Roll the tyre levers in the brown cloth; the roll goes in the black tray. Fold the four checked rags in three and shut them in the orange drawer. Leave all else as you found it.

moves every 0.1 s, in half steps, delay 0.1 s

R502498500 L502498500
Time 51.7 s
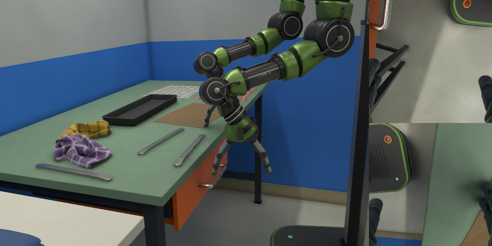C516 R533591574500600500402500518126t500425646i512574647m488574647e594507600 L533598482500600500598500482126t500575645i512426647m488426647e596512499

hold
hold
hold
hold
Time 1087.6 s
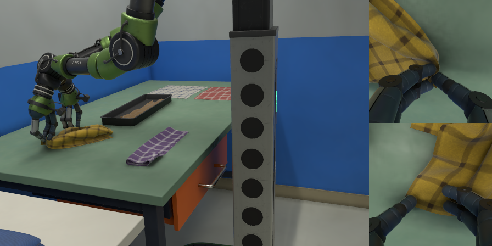C516 R386591588500600501477501403034t500473647i512524647m488524647e458495578 L378583535487596524458516411000t500510645i512498647m488498646e465513492

hold
Rt500501500
R502502501t500502499
R502504501
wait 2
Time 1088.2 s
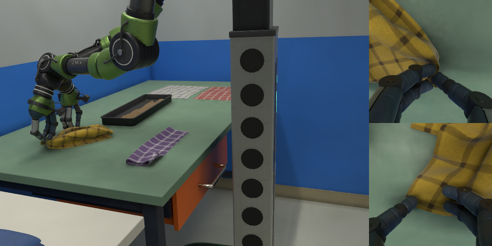C516 R386591588500600500477501403032t500475645i512524647m488524646e458495578 L378583535487596524458516411000t500510645i512498647m488498646e465513492

Ri500501500
hold
R504504499
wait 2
Rt500504500i500497500m500497500
Ri500496500m500496500
Rt500504500i500496500
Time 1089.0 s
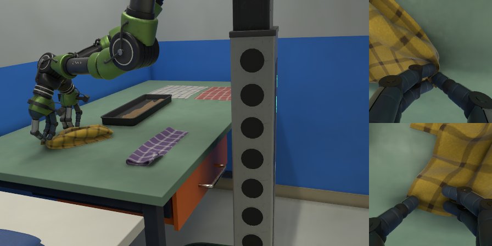C516 R386591588500600500477500403029t500477645i512522646m488523646e458495578 L378583535487596524458516411000t500510645i512498647m488498646e465513492

Rt500504500i500496500m500496500
Ri500496501m500496501
R504504501t500504501i500496501
Ri500496500m500496500
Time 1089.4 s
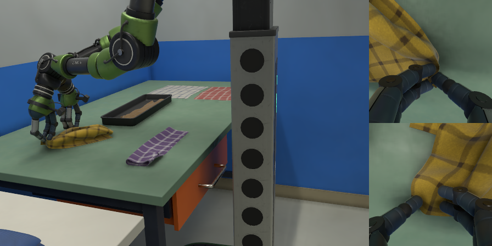C516 R386591588500600500477500403020t500481645i512518646m488518646e458495578 L378583535487596524458516411000t500510645i512498647m488498646e465513492

R504506501t500504500i500495500m500495500
Rt500505500i500495500m500495500
Rt500505500i500495500m500495500
R506504500t500504500i500495500m500495500
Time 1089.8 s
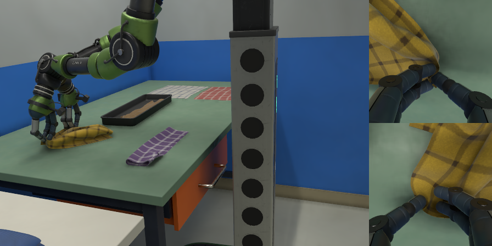C516 R385591588500600500477500403009t500486645i512512646m488513646e457494578 L378583535487596524458516411000t500510645i512498647m488498646e465513492

R506504500t500504500i500495500m500496500
Rt500504500i500495500m500496500
Rt500504500i500495500m500496500
Rt500504500i500495500m500495500
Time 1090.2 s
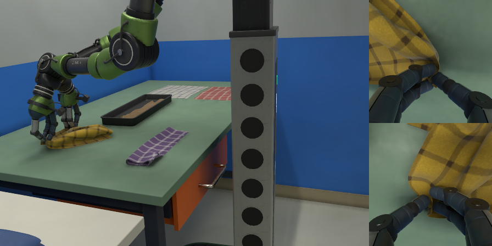C516 R386591588500600500477500403000t500491645i512507646m488510647e458495578 L378583535487596524458516411000t500510645i512498647m488498646e465513492

R504506501t500504500i500495500m500495500
Rt500505500i500495500m500494500
R504506501t500501499i500499499m500498499
R506506500t500508496i500494497m500493497
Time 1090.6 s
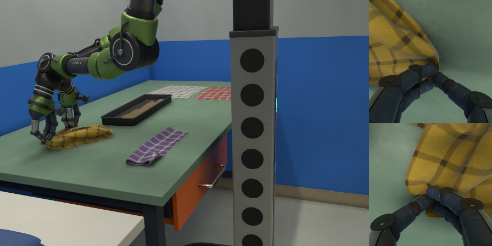C516 R385591588500600500477500403000t500492646i512503647m488507648e458495578 L378583535487596524458517411000t500510645i512498647m488498646e465513492

Rt500514493i500490495m500489495
R506504500t500517492i500487494m500486494
hold
hold
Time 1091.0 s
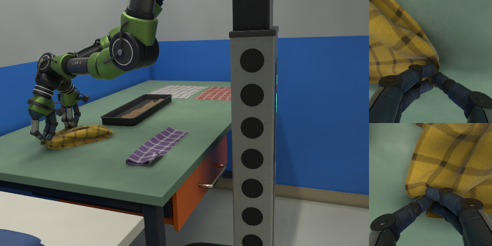C516 R386591588500600500477500403000t500494645i512501646m488507647e458495578 L378583535487596524458516411000t500510645i512498647m488498646e465513492

hold
R504504499
hold
R504506499
hold
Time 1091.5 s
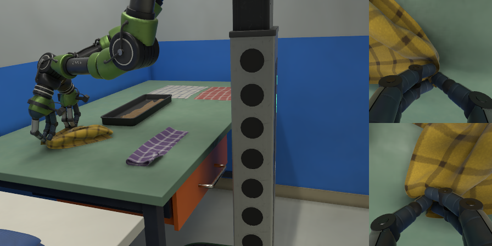C516 R386591588500600500477500403000t500494645i512501646m488507647e458495578 L378583535487596524458516411000t500510645i512498647m488498646e465513492

R503504497
hold
hold
hold
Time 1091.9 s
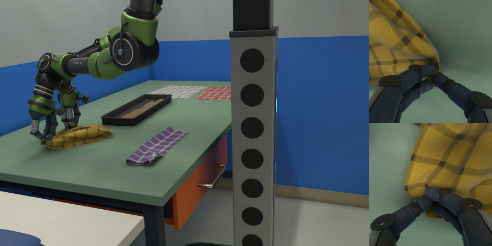C516 R385591587500600500477500403000t500494645i512501646m488506647e457494577 L378583535487596524458516411000t500510645i512498647m488498646e465513492

R505506496
hold
R505504496
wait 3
R506500500498500501500 L502496499
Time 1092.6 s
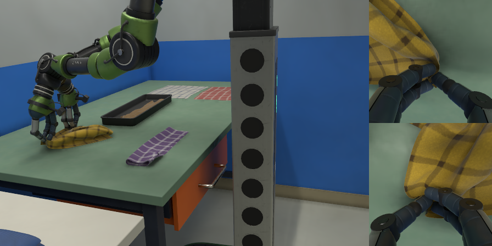C516 R385591587500600501477500403000t500494645i512501646m488506647e457494577 L378583535487596524458516411000t500510645i512498647m488498646e465513492

R506492500497498503500 L502490499
R507480502496496507500 L504482499501502502500
R507464502495494510500 L504470499501502504500
R509448504494492514500 L506458498502504506500
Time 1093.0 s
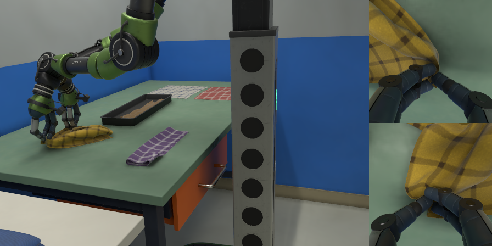C516 R386590587499600499478499402000t500494645i512501646m488506647e461497578 L378582535487596524457516411000t500510645i512498647m488498646e466513491

R514434504492490517500 L506448500502504506500
R518426505495488520500 L508442500502504508500
R521422506497484520500 L506438500503504510500
R521422506500484521500 L506438500503506510500
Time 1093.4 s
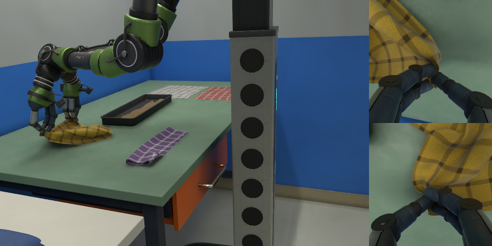C516 R387581587490599495483494402000t500495645i512501646m488506647e474506580 L379575535485596525455516412000t500510645i512498647m488498646e469514490

R521422506502482520500 L506438500503506510500
R520422505504484520500 L504436501505506509500
R520422505504484520500 L504436501505506511500
R520422505504484520500 L506436500503506512500
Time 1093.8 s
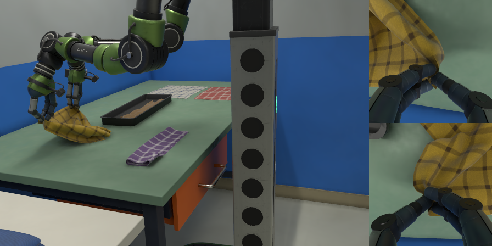C516 R390568588479598494494493400000t500495645i512501646m488506647e487511581 L380565535480594527452515414000t500510645i512498647m488498646e472515488

R520422505504484520500 L506434500503506512500
R518422505504484520500 L507432502501504512500
R516422506503486518500 L504430501501504512500
R516422504505486517500 L504428501501504512500
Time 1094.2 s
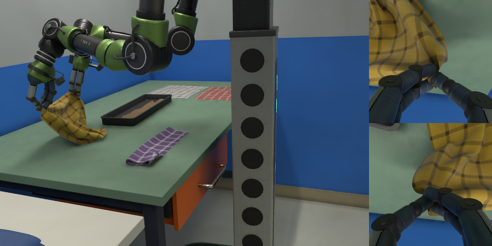C516 R392555589469595494503495400000t500495645i512501646m488506647e496514582 L380554535475592530448513416000t500510645i512498647m488498646e474515486

R516422504504488515500t500514493 L504428501501504512500
R516422504505488517500 L504426501501502512500
R516422504504488515500 L504426501500502513500
R514424504504488515500 L506426500500502513500
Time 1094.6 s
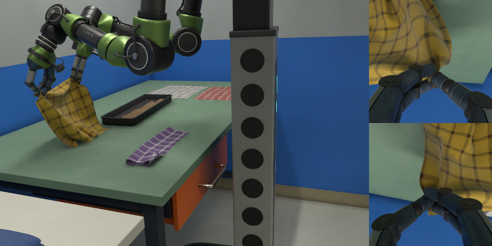C516 R395541590460591494512498401000t500495645i512500646m488506647e502515582 L380541535469590531445510417000t500510645i512498647m488498646e475516486

R513426502504488515500 L507430502501502512500
R513434502504490513500 L505438503501502512500
R511444501503492512500 L504448501501502510500
R509458502503494510500 L502460501
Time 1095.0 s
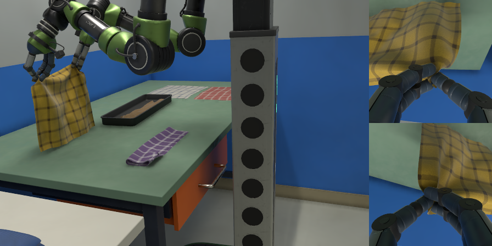C516 R396531591454588493518501402000t500495645i512500646m488506647e505516583 L381531536463588532444507417000t500510645i512498647m488498646e475516486

R506472500 L502472499499502504500
hold
L502492499501500502500
hold
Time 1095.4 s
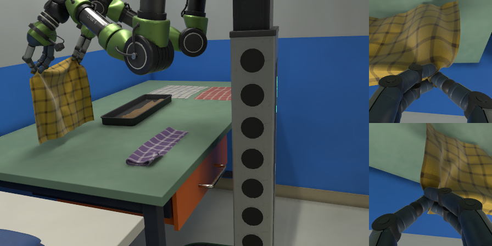C516 R397525591450586493520503402000t500495645i512500646m488506647e506516583 L381525536461586532443505418000t500510645i512498647m488498646e475515487

R502498499
hold
hold
hold
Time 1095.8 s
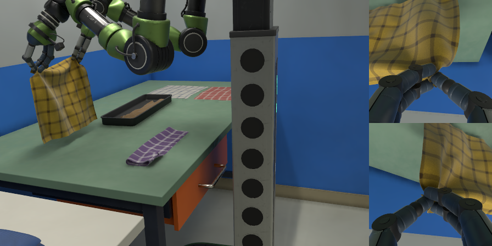C516 R397525591450586493520503402000t500495644i512500646m488506647e506516583 L381525536461586532443505418000t500510645i512498647m488498646e475515487

hold
hold
hold
hold
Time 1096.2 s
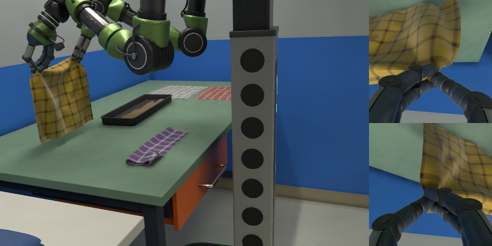C516 R397525591450586493520503402000t500496644i512500646m488506647e506516583 L381525536461586532443505418000t500510645i512498647m488498646e475515487

hold
hold
hold
hold
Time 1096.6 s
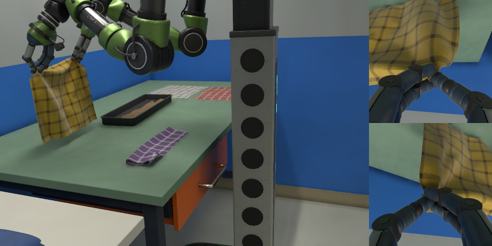C516 R397525591450586493520503402000t500496644i512500646m488506647e506516583 L381525536461586532443505418000t500510645i512498647m488498646e475515487

hold
hold
hold
hold
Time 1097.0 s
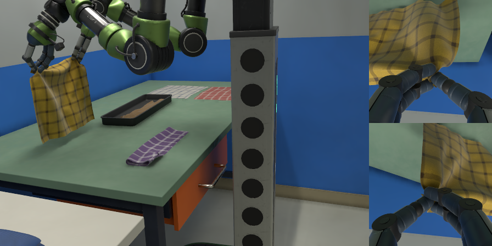C516 R397525591450586493520503402000t500496644i512500646m488506647e506516583 L381525536461586532443505418000t500510645i512498647m488498646e475515487

hold
hold
R502490499e500490500 L502490499e500490500
R502474499e500474500 L502474499e500474500
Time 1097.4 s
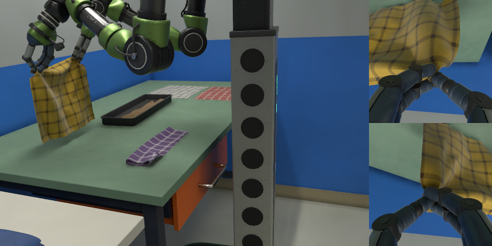C516 R397525591450586493520503402000t500496644i512500646m488506647e506516583 L381525536461586532443505418000t500510645i512498647m488498646e475515487

R502456499e500458500 L502456499e500458500
R502446499e500448500 L504446499e498448501
R504448499e500450500 L504450499e500448500
R504464499e500462500 L504464499e500462500
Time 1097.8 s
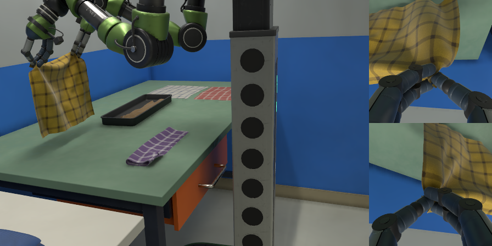C516 R397519591450586493520503402000t500496644i512500646m488506647e505510583 L381520536461586532443505418000t500510645i512498647m488498646e475510487

hold
R502494499
hold
hold
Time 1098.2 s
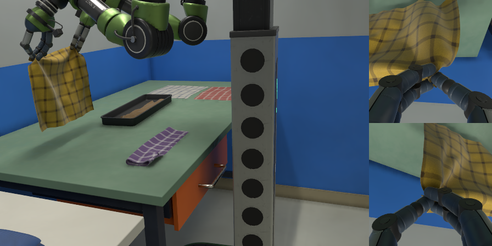C516 R397515591450586493520503402000t500496644i512500646m488506647e506506583 L381515536461586532443505418000t500510645i512498647m488498646e475505487

hold
hold
hold
B499499500
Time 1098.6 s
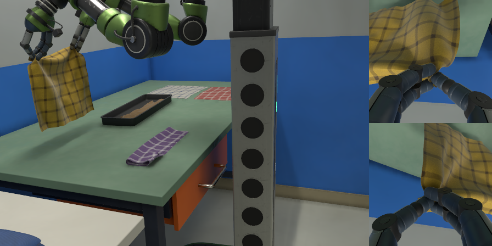C516 R397515591450586493520503402000t500496644i512500646m488506647e506506583 L381515536461586532443505418000t500510645i512498647m488498646e475505487

R502498499 B495494499
L502498499 B489487497
B482478495
B475470493
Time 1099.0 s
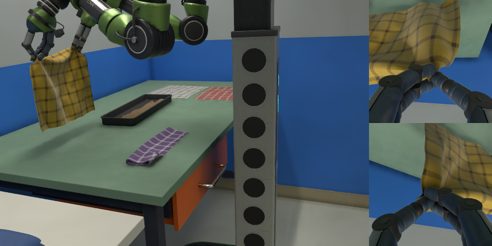C516 R399515592450587493520504402000t500496644i512500646m488506647e509506585 L383516537461586533443505418000t500510645i512498647m488498646e478505488

B469463491
B465457490
B461452489
B458449488
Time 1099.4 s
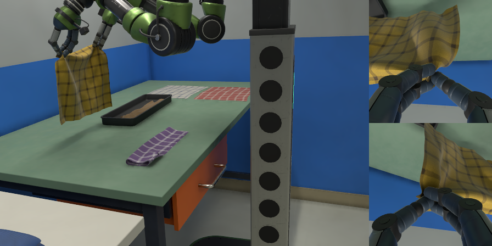C516 R418515607450586494517503402000t500496644i512500646m488506647e527506596 L400515552461586533441505419000t500510645i512498647m488498646e493505500

B456448487
B456448488
B457448488
B459450488
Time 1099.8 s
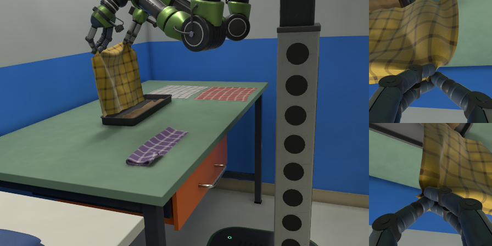C516 R444515627450586496514503401000t500496644i512500646m488506647e552506611 L425515573463586535438505422000t500510645i512498647m488498646e516505517

B462455489
B466460491
B472466492
B478473494
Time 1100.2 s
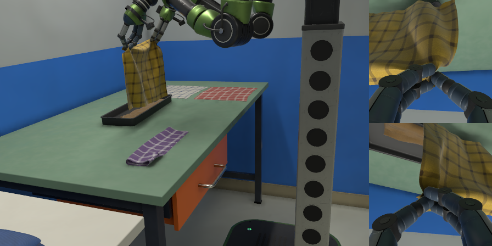C516 R470515644449586497511503401000t500496644i512500646m488506647e576506625 L448515590464586536436504424000t500510645i512498647m488498646e537505532

B485482496
R496500495502500499500 B492490498
hold
R496500495
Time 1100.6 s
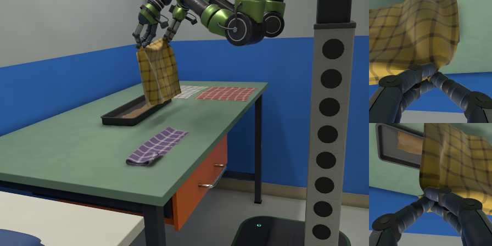C516 R480515650449586498509503400000t500496644i512500646m488506647e586506630 L458515597464586536435504424000t500510645i512498647m488498646e546505538

hold
hold
hold
hold
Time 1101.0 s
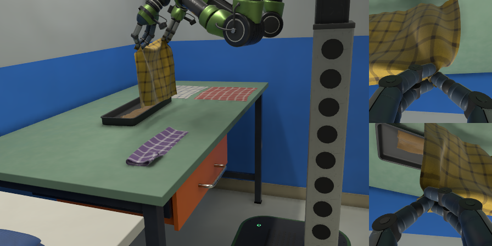C516 R479515650450587499509504401000t500496644i512500646m488506647e586506630 L457516597465586536435505424000t500510645i512498647m488498646e546505538

hold
hold
hold
hold
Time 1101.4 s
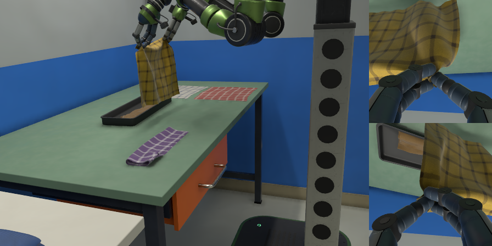C516 R480515650450586499509504401000t500496644i512500646m488506647e587506630 L458515597464586536435505424000t500510645i512498647m488498646e546505538

hold
hold
hold
hold
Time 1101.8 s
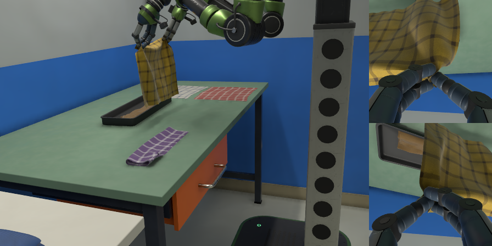C516 R479515650450586499509504401000t500496644i512500646m488506647e587506630 L457515597464586536435505424000t500510645i512498647m488498646e546505538

hold
hold
hold
hold
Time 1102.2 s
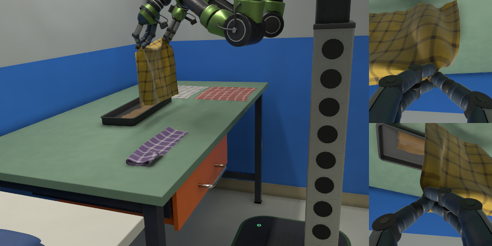C516 R480515650450586499509504401000t500496644i512500646m488506647e587506630 L458515597464586536435505424000t500510645i512498647m488498646e546505538

hold
hold
hold
hold
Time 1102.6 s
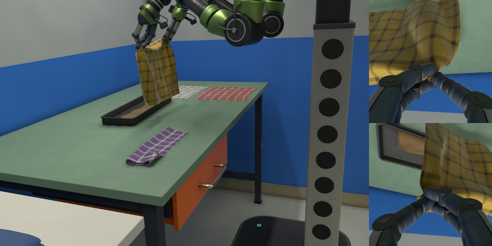C516 R480515650450586499509504401000t500496644i512500646m488506647e587506630 L458515597464586536435505424000t500510645i512498647m488498646e546505538

hold
R502504499 L502504499
R503510501 L503508501
R502520504 L503520503
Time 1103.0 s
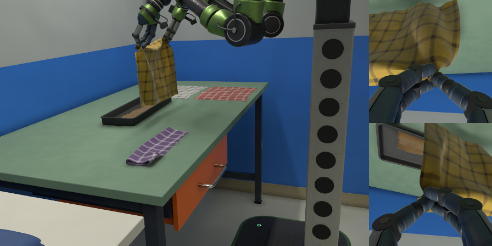C516 R480515650450586499509504401000t500496644i512500646m488506647e587506630 L458515597464586536435505424000t500510645i512498647m488498646e546505538

R502532506 L502530506
R502546506 L504544505
R508556503 L508554503
R514562498 L517560499
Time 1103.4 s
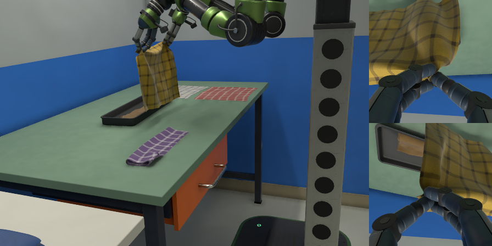C516 R480520651450587499509504401000t500496644i512500646m488506647e589506630 L458520598464586536435505424000t500510645i512498647m488498646e547506537

R526562494 L527562493
R536558487 L536558487499500498500
R545554483499500498500 L544556482
R548550480 L548550480498500496500
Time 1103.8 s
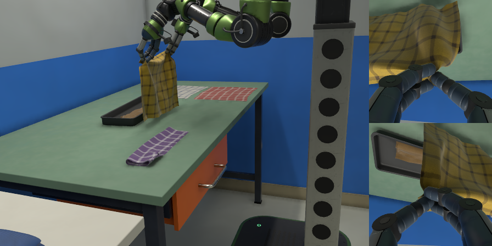C516 R482530650450586499509504400000t500496644i512500646m488506647e595507630 L461530597465586536435505424000t500510645i512498647m488498646e552506533

R550548479498500496500 L552548479498500496500
R552548479498500496500 L552546479498502496500
R552548479498500494500 L552546479498502494500
R552548479498500494500 L552548479
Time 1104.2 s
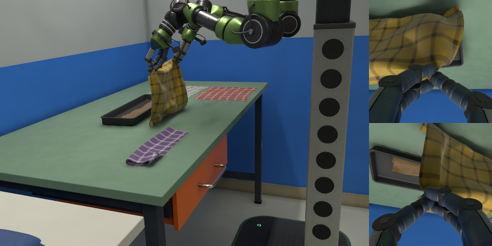C516 R490538647451587498509503400000t500496644i512500646m488506647e604506630 L469538594466587535435505424000t500510645i512498647m488498646e558507527

R552548479498500494500 L552548479498500494500
R550548479498500494500 L550550479498500494500
R550548479497498493500 L550550479497500493500
R549550482497498493500 L550550479497502493500
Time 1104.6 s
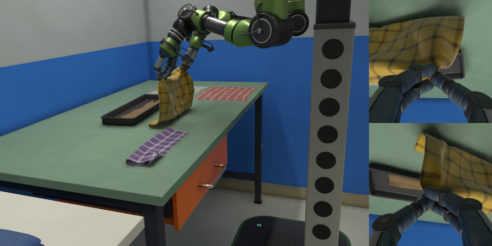C516 R499546644454589497509502400000t500496644i512500646m488506647e612506630 L477546591469589535435506425000t500510645i512498647m488498646e563506521

R549550482497498493500 L548550480497502493500
R548550480497500493500 L548550480497502493500
R550550479497500493500 L548550480497500493500
R550550479497500493500 L550550479497500493500
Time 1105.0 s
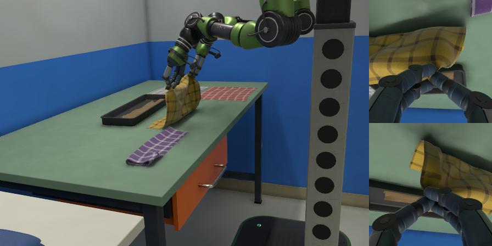C516 R506555641458590495510500401000t500496644i512500646m488506647e618505631 L485555588473590533434508425000t500510645i512498647m488498646e567505516

R550550479497498493500 L550550479497500493500
R548550480497498493500 L550550479496502491500
R550550479496498491500 L550548479496502491500
R548548480495498489500 L548548480495502489500
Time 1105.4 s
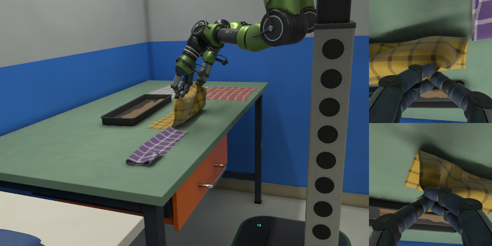C516 R514563637462592494511498401000t500496644i512500646m488506647e623503632 L493563584477592531435509425000t500510645i512498647m488498646e569504512

R548546480495498489500 L545544479495502489500
R543540484495500489500 L542540481495502489500
R535534485496500491500 L537534485
R526524489 L526524489498500494500
